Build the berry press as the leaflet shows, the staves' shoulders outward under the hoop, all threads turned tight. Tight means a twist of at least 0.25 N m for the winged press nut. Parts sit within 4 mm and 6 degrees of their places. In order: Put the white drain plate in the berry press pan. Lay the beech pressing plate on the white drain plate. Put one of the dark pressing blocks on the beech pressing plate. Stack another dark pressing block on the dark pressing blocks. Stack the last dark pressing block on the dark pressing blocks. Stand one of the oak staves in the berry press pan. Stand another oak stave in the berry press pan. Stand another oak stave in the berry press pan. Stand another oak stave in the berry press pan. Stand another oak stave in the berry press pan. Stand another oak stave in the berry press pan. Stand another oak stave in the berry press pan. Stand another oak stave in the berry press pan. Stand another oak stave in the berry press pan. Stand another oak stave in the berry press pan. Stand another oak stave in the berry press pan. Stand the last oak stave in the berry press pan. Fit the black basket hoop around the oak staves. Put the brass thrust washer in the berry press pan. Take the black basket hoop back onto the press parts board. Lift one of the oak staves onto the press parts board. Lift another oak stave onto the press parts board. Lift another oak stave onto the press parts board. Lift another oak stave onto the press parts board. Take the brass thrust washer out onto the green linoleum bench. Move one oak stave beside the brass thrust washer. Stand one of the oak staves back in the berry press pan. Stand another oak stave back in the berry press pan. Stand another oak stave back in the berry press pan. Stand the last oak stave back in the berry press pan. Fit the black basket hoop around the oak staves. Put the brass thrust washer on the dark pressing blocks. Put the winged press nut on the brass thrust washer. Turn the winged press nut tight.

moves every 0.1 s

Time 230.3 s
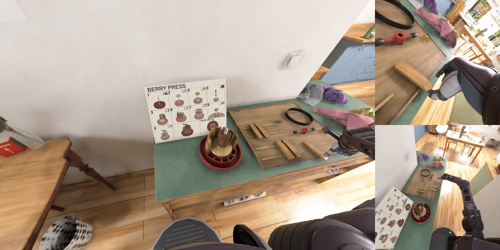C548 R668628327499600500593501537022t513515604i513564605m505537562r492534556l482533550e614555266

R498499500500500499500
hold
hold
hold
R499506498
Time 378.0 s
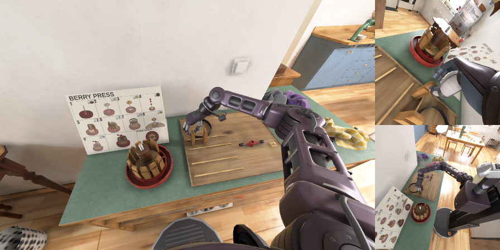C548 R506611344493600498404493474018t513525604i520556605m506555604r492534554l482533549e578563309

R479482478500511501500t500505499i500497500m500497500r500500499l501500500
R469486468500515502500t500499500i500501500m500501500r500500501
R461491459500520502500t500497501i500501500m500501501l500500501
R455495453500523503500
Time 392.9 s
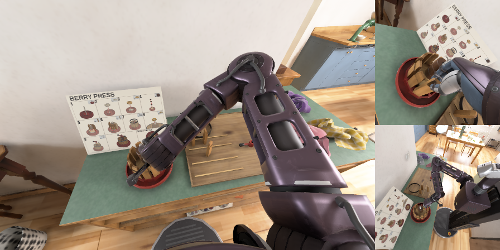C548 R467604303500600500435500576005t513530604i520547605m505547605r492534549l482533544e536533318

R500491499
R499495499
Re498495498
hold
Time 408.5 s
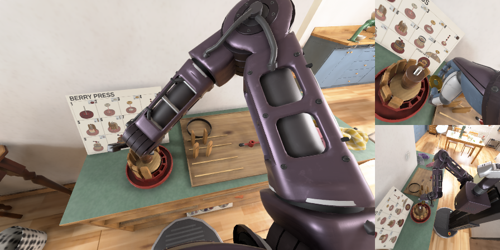C548 R469594314493600500490499600019t513517591i514560592m505537557r492535550l482533546e527511308

R499490499
hold
hold
hold
hold
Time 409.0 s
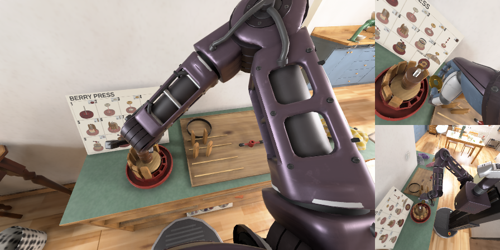C548 R469591314493600499488500599019t513517591i514560592m505537557r492535550l482533546e529510308

R496500500
R492500501
R486501501
R482501502
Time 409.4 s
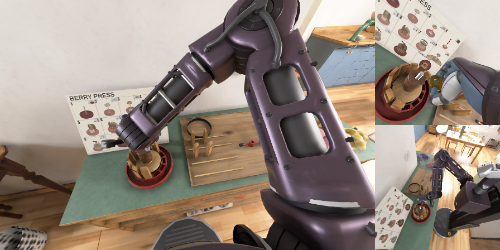C548 R466592314493600499488500599019t513517591i514560592m505537557r492535550l482533546e527511308

R479501502
R479501503501499500500
R482503502e484503497
R487504501e487504498
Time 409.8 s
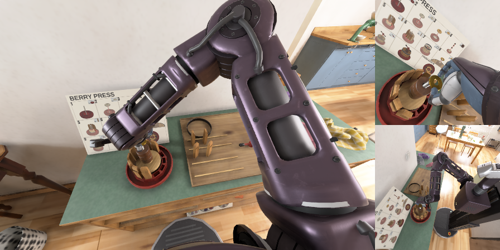C548 R459592315493600500488500599019t513517591i514560592m505537557r492535550l482533546e521512307

R492505500e493506501
R497504500e499509505
hold
hold
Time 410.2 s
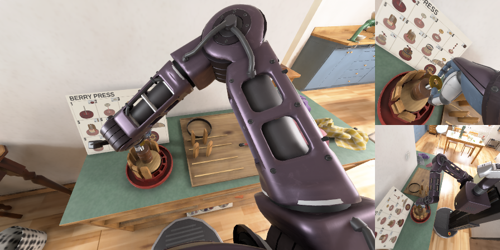C548 R457594316493600500488500599019t513517591i514560592m505537557r492535550l482533546e519515308

hold
R501499499
R502498499
R506496498
R511495498500499500500
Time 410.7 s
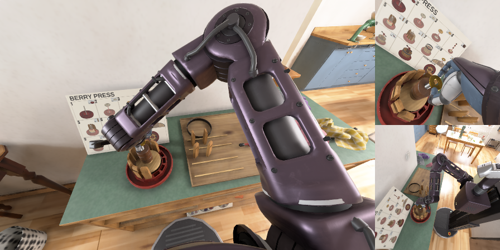C548 R458594316493600500488499599019t513517591i514560592m505537557r492535550l482533546e520514308

R519495497500497500500
R525496496500495500500
R531497496500493500500
R536498497500491499500
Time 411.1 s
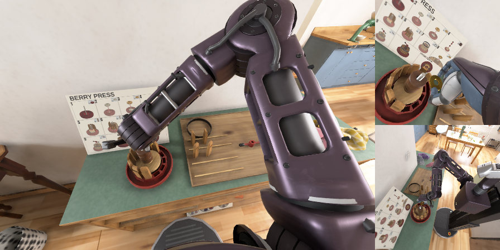C548 R467592315493600499482499598019t513517591i514560592m505537557r492535550l482533546e530512309

R539500499500489499500e546497501
R541502501500488499500e551499499
R543504505500487500500t501502499i501496498e557503497
R545505509499486500500i501495498e564509494
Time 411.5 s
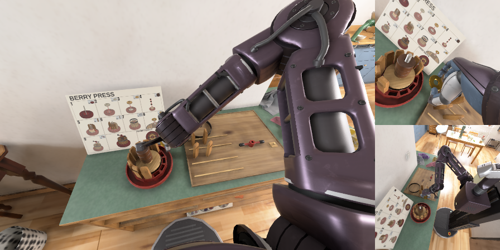C548 R481592315494600499469499595019t513517591i514560592m505537557r492535550l482533546e549512309

R546506512499485499500t501504499i501494498m500500499r499500499l501501499e573523492
R547507514500484499500t500503499i500496499m500500498e579535486
R547508515500484500500t500503500i500497500r500500498l500501499e579544479
R539506513501487500500t501503501i500497502m500499506r500499506l500499505e564536476
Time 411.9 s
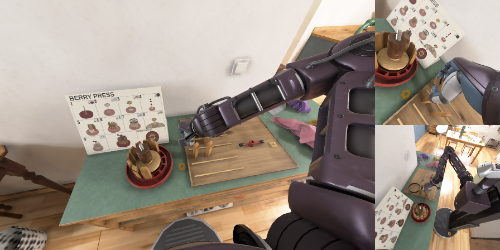C548 R499594320494600497450500587012t514521589i515553590m505537556r491535550l482534545e578523305

R522503507t501503501i500497502e534522485
Rt500504501i500496501r500499505
Rt500504500i501495500
Rt500504500i501495500
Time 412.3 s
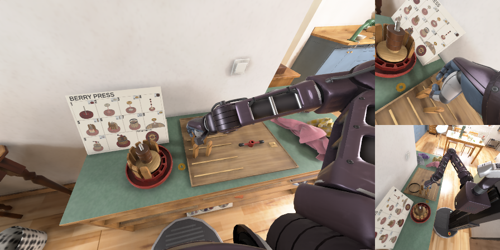C548 R507596323495600497443499582004t514525591i515549592m505536562r492534555l482533550e586529301

Rt500504500i500495500
Ri500495500
Rt500504500i500496499
Ri500498500
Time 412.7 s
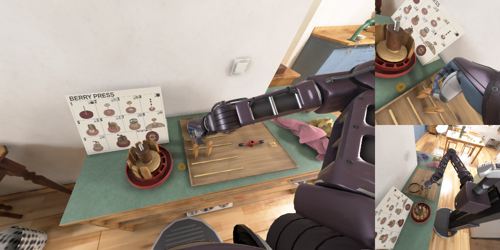C548 R507596323495600497443499582000t514529591i516543592m505536562r492534555l482533550e586529301

Rt500499503i499505505m500501504
Rt500485512i499520513m499503519
Rt500473514i501534513m498522537
Rt499468509i503535507m498548537
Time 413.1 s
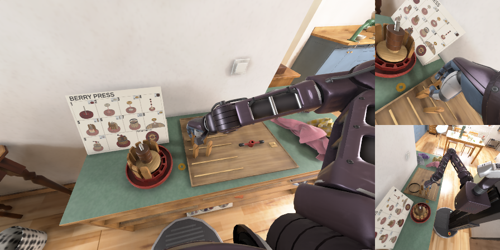C548 R507596323495600497443499582022t514517602i515563605m504540583r492534555l482533550e586529301

Rt500475502i504523500m501544522
Rt499485498i504510498m502528505
Rt499492498i503506498m502514500
hold
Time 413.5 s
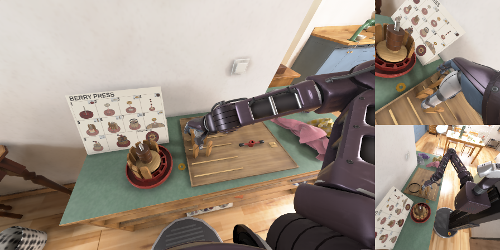C548 R507596323495600497443499582081t514492604i520586605m505585605r492534555l482533550e586529301

Rt499501500i500499500m500497500
R500503501501497500500t500516501i500485501m500489500
R502508504503493500500t500516501i500485501m500489500e509516498
R505515508504489500500t500513500i500487500m500488500e513522496
